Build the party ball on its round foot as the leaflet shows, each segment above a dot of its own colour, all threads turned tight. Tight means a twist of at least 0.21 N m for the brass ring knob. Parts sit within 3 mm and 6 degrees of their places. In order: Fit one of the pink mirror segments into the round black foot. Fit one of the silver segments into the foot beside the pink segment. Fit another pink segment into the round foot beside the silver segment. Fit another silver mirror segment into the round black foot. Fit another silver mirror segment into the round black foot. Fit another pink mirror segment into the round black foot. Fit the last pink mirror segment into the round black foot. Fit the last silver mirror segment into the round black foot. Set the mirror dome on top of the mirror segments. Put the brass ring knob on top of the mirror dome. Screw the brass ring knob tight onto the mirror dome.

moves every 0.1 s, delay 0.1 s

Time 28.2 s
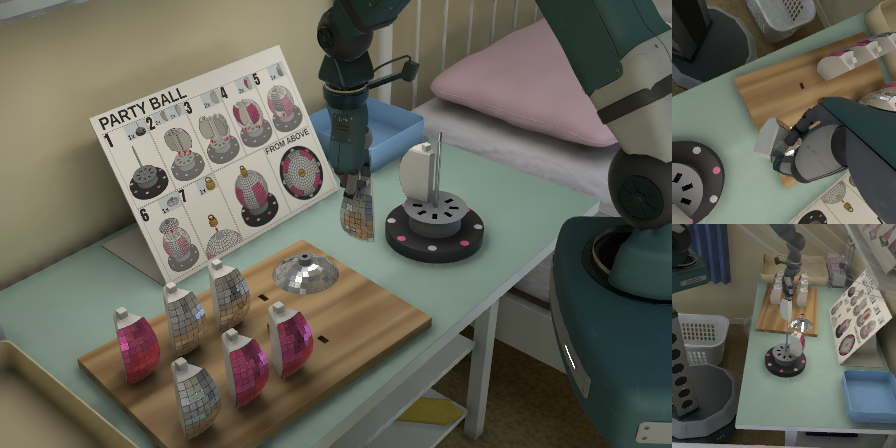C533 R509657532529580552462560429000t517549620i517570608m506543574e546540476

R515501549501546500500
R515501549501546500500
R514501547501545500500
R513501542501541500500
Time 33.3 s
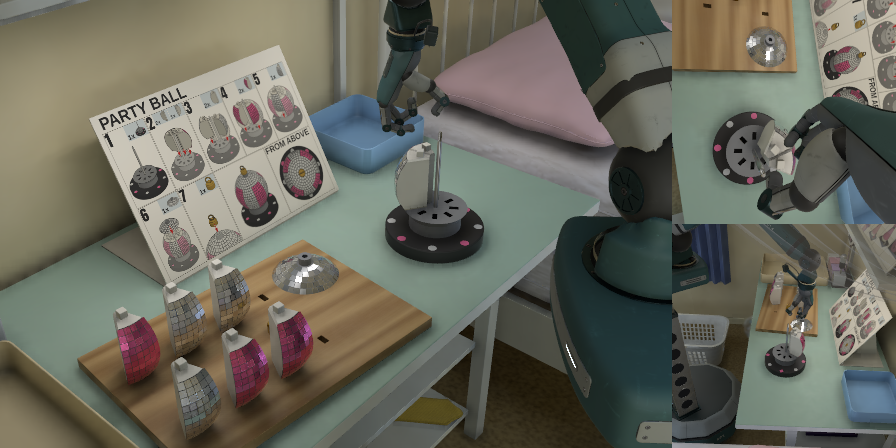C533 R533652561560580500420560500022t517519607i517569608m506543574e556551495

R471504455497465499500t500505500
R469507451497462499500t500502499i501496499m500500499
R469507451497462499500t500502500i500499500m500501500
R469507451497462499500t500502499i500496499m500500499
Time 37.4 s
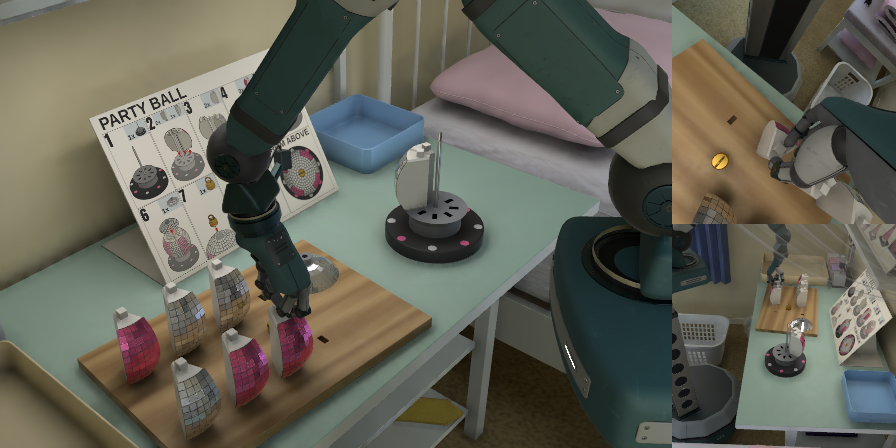C533 R475674475470587538565548441000t516541622i517569608m506544575e523546453

R500505500
R500503500
hold
Rt500499501
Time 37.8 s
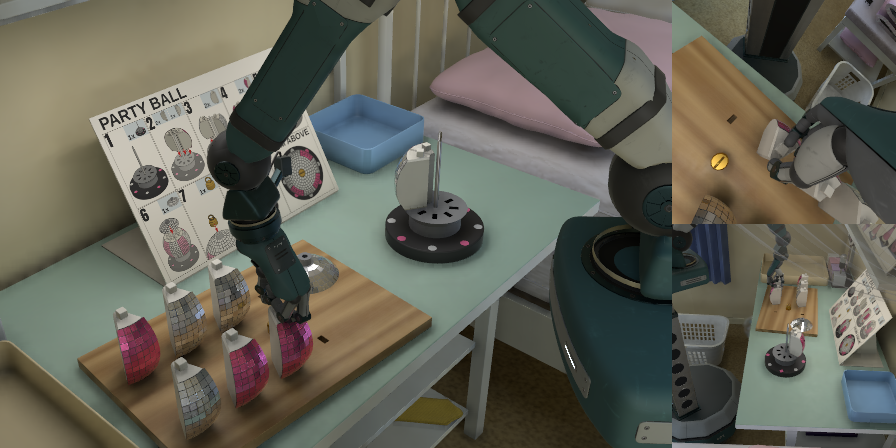C533 R475676475470587538565548441001t516540623i517569608m506544575e522547453

hold
Rt500484502
Rt499491501
Rt501513497
Rt502522495
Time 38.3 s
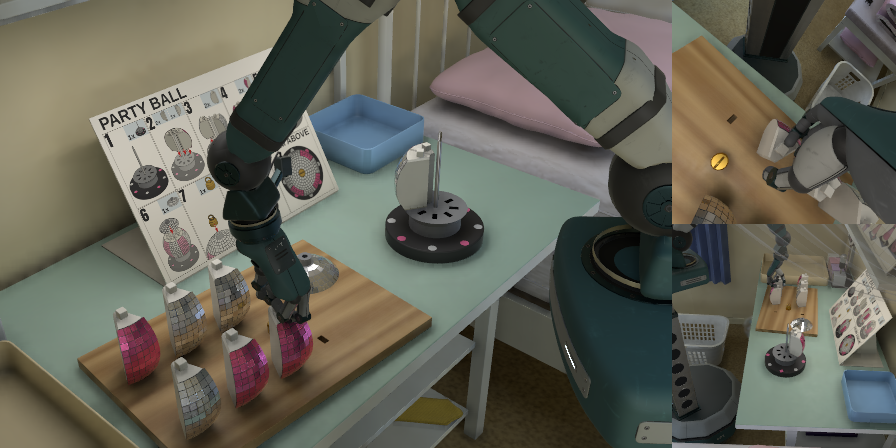C533 R475676475470587538565548441012t515529624i517569608m506544575e522547453

hold
Rt501508497
Rt501507497
Rt501506497
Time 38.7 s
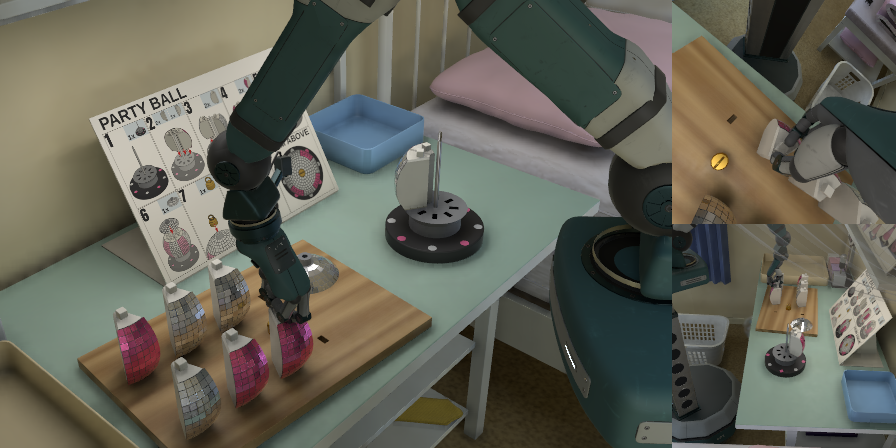C533 R475676475470587538565548441000t517548621i517570608m506544575e522547453

hold
Rt501504498
Rt501503498
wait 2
R500498500
R500497499
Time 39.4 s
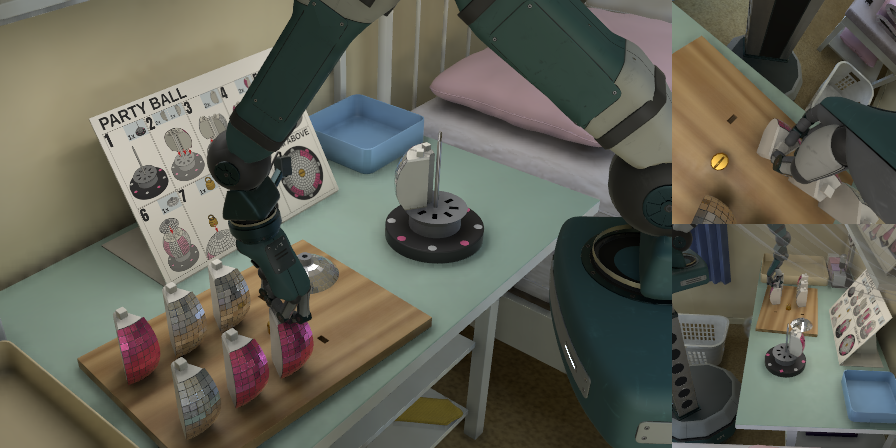C533 R475676475470587538565548441000t517548620i517570608m506544575e522547453

R502496498501500502500
R504497497501500504500
R505497496502500505500
R505497495502500505500
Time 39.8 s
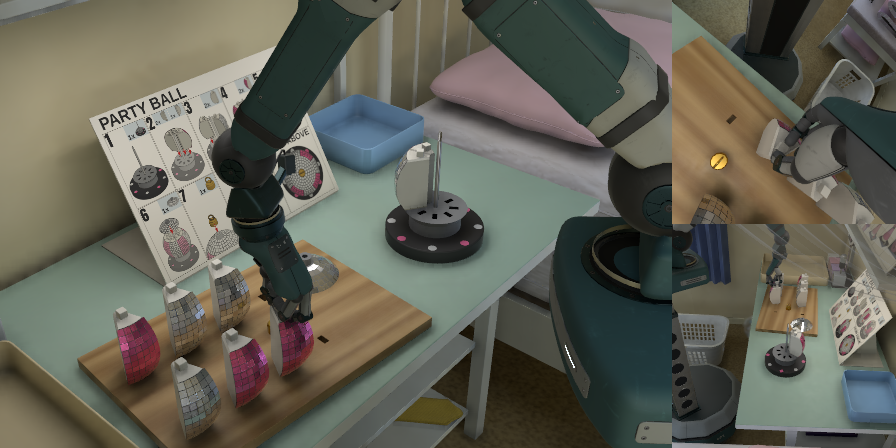C533 R476675475468586539563550441000t517548620i517570608m506544575e523545452

R505497495502500505500
R505497495502500506500
R506497495502500505500
R505495496501500504500
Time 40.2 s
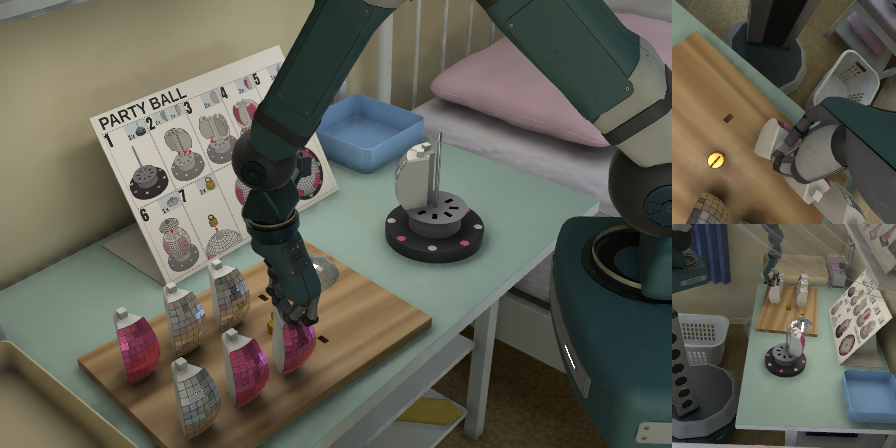C533 R477673473461582542559557443000t517549620i517570608m506544575e527542450

R503491498501500503500
R501485500
R502478503500501500500
R505473509500503500500
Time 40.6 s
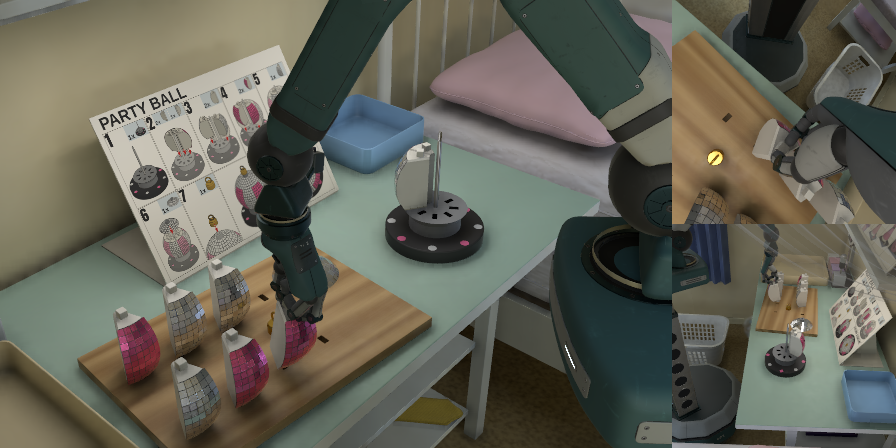C533 R478669472457580543556560444000t517549620i517570608m506544575e531538449

R511473522500507500500
R517477534500513500500
R522484545500521499500
R526491551500528499500
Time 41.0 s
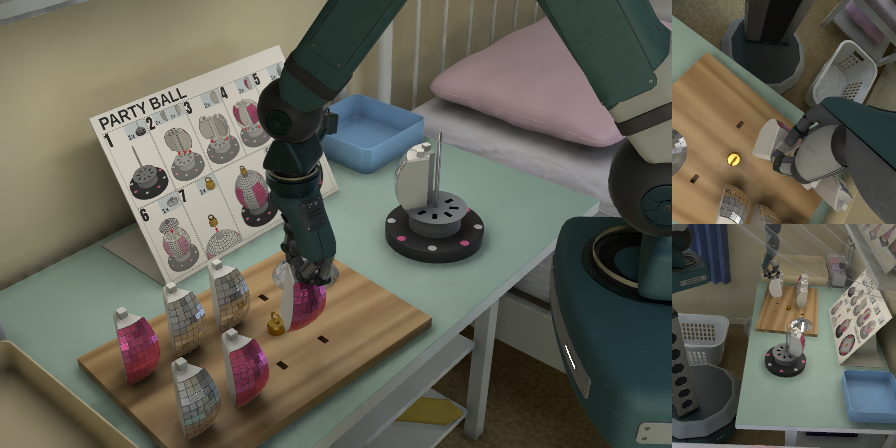C533 R483658480462580547550561438000t517549620i517570608m506544575e540533450

R527496553500532500500
R527500553500534500500
R527502552500535500500
R528502552500535500500
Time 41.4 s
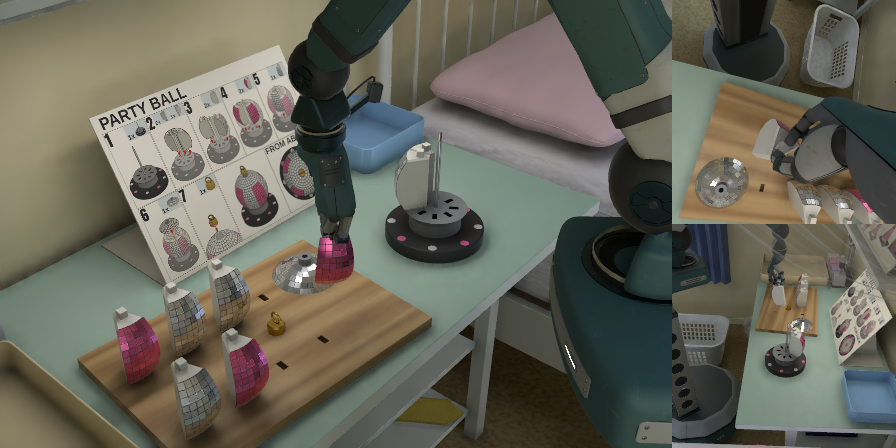C533 R495656503486580558519560422000t517549620i517570608m506544575e544533459

R528501552500535500500
R527501552500535500500
R527502552500534500500
R527502552501534500500
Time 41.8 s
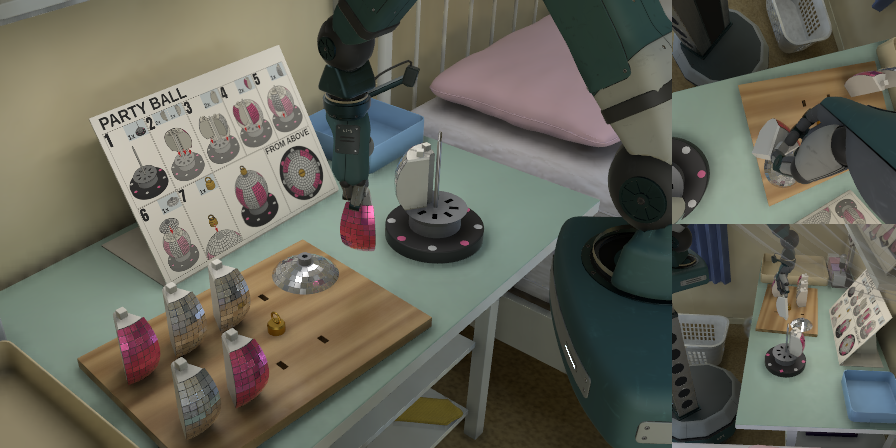C533 R509657525517580557478560423000t517549620i517570608m506544575e547537471

R526502549501533500500
R524501545501530500500
R519501535501523500500
R513501523500515500500
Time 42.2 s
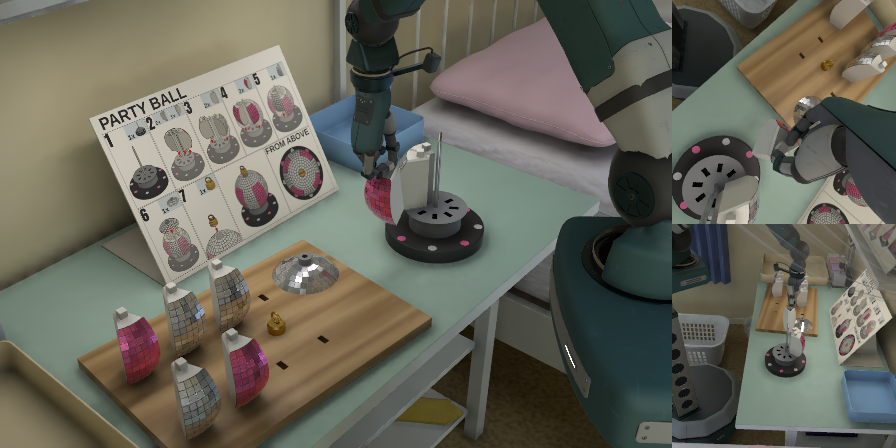C533 R521657545542580543445560442000t517549620i517570608m506544575e550543484

R506500510500508500500
hold
R500499500
R500500500501499500500
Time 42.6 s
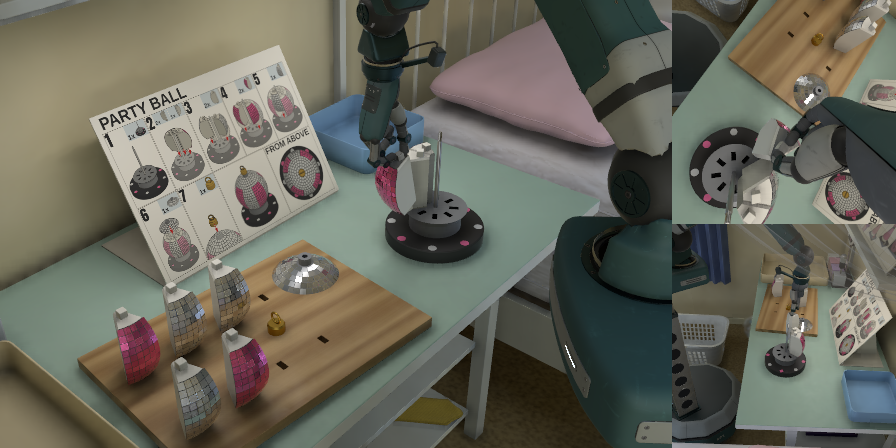C533 R525658551548580536437560451000t517549620i517570608m506544575e551546487

hold
hold
R500499500500500500500
hold
R503501503
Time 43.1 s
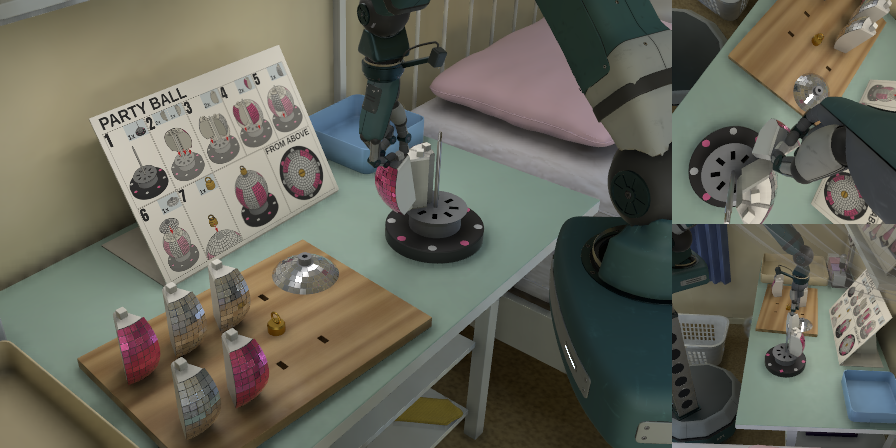C533 R525658551547580537437560451000t517549620i517570608m506544575e551546487

R509504507499499499500
R514506510498498499500
R514506511
R511505508
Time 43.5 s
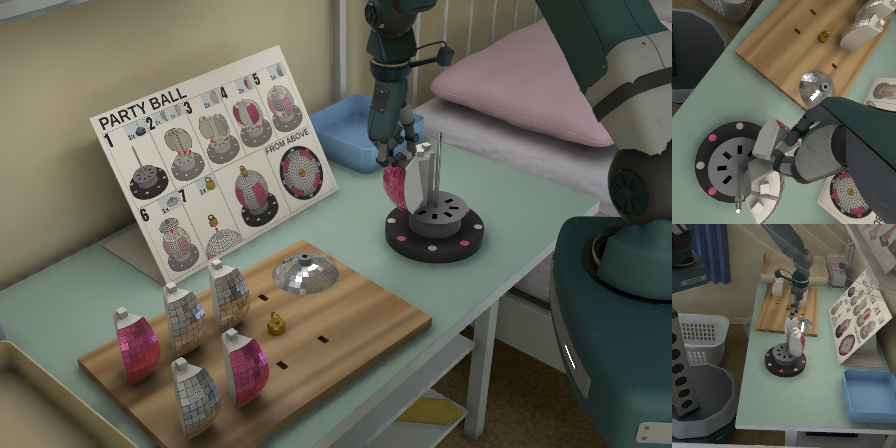C533 R529659555548580536438560449000t517549620i517570608m506544575e552547489

R506505504
R503506501
R501506501
R500504500
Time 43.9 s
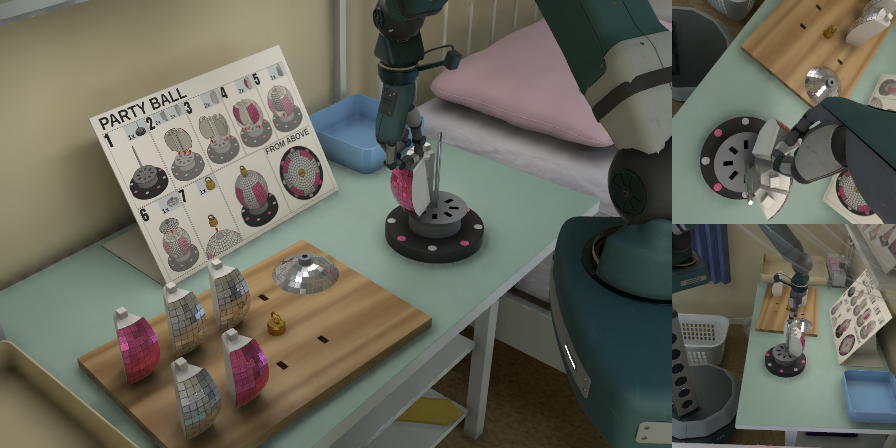C533 R531662556548580536438560449000t517549620i517570608m506544575e553549492

R500502500
hold
hold
hold
R502501502
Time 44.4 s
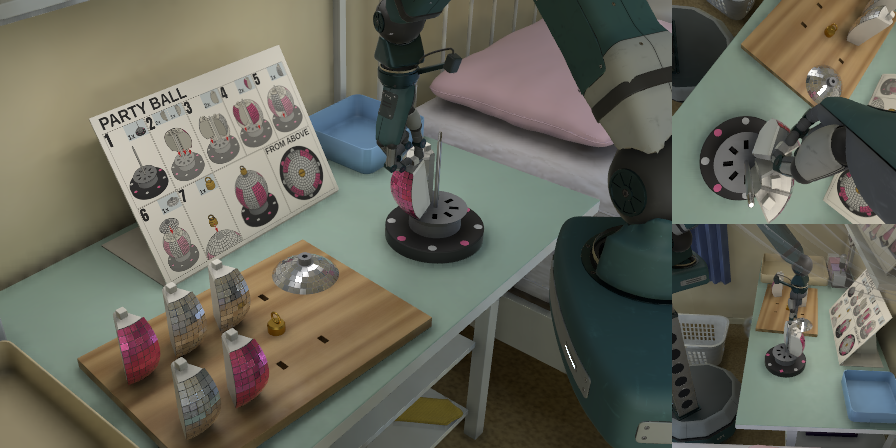C533 R531663556548580536438560449000t517549620i517571608m506544575e553549492

R505502505
R508503506501500501500
R508502506
R508502505
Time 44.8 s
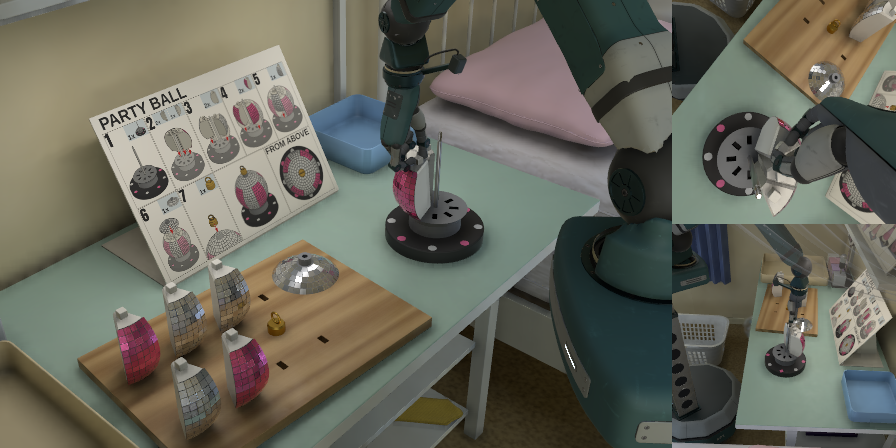C533 R534664558547580537438560449000t518548620i517570608m506544575e554550493

R507502505501500500500
R504501503t502508497
Rt502509496
hold
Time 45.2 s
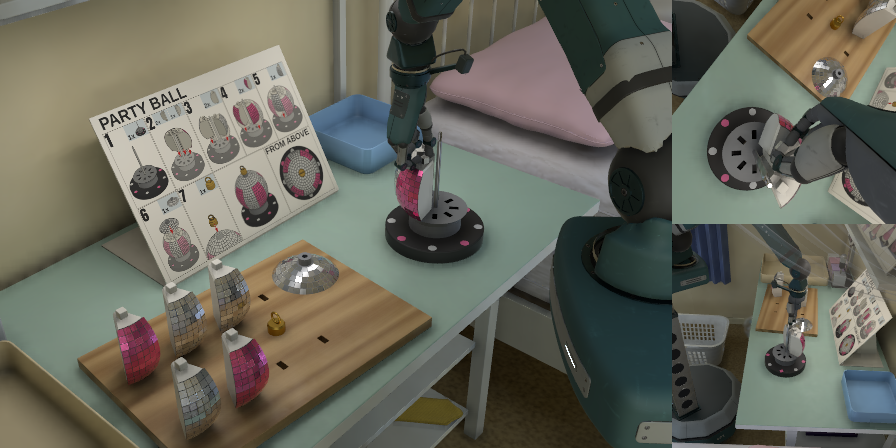C533 R536664560547580538438560450000t518549620i517571607m506544575e555550494

hold
Rt502495503i500499500
Rt501489504
Rt500483505
Rt504489503i500501500
Rt503499500
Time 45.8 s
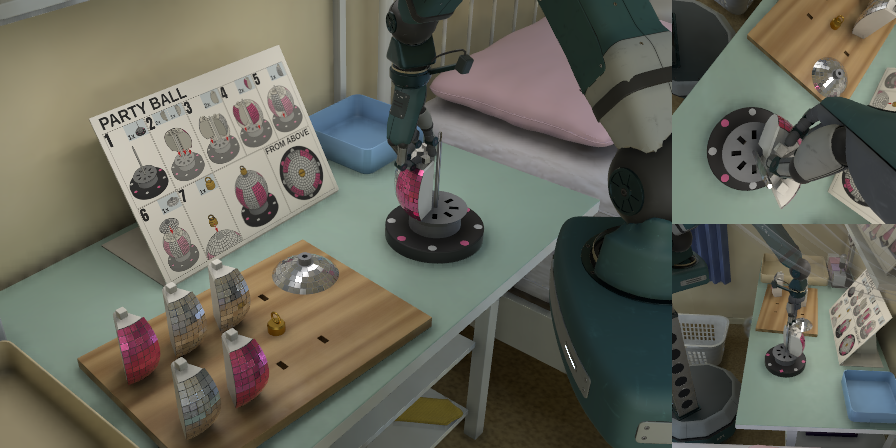C533 R536664560547580538438560450002t519540624i517570607m506544575e555550494

R501500501t504505499
Rt504505499
Rt500504499
Rt497502500
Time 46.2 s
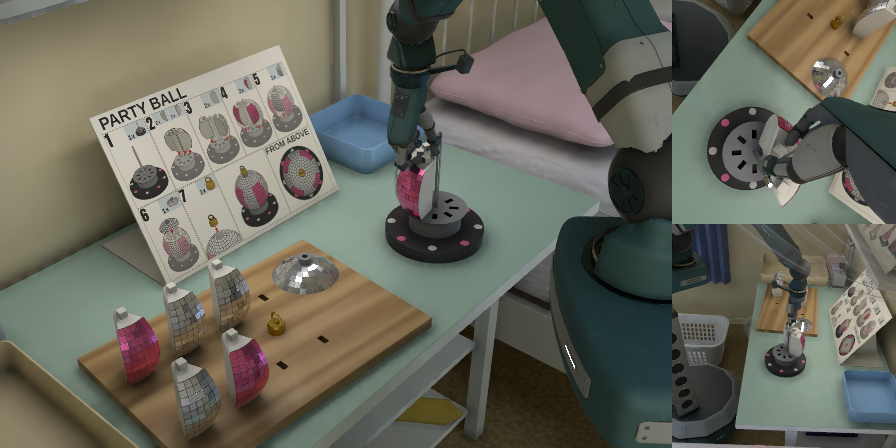C533 R536664560547580538438560450001t523541624i517571607m506544575e555550494

Rt496501500
hold
hold
R500490500t498483498i500498500
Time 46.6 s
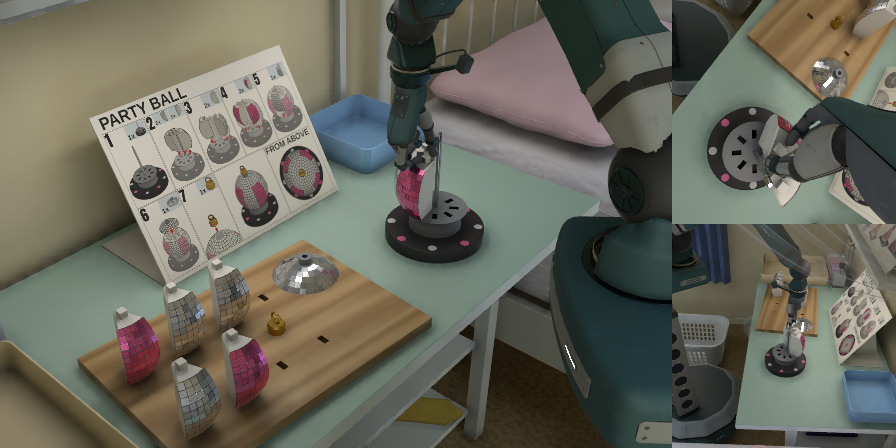C533 R536664560547580538438560450000t520543624i517571607m506544575e555550494

R500479500t497478490
R499472499500499500500t496476483
R497473497500498500500t497482486
R486481490499492500500t498494491
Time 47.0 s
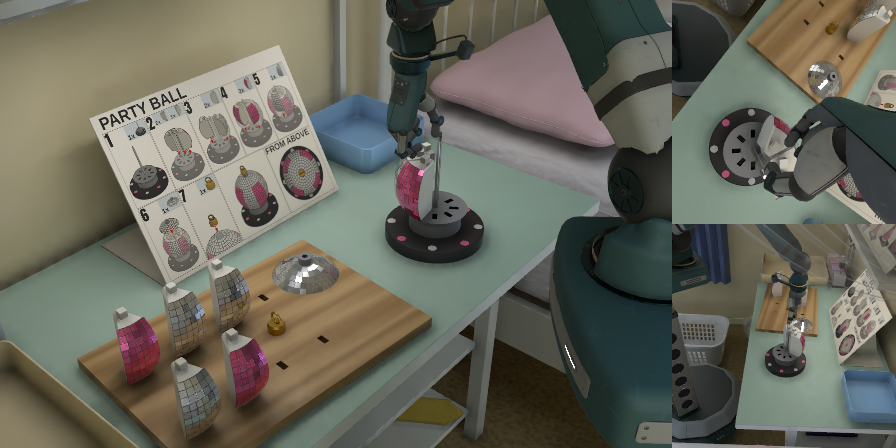C533 R536657560547580538438560450015t518526615i517569607m506544575e556547491

R473491482498485499500t500505497
R461501473498478499500t500504499
R454506467498473499500t501504500
R451508464498470499500t500501500i500498500m500500499
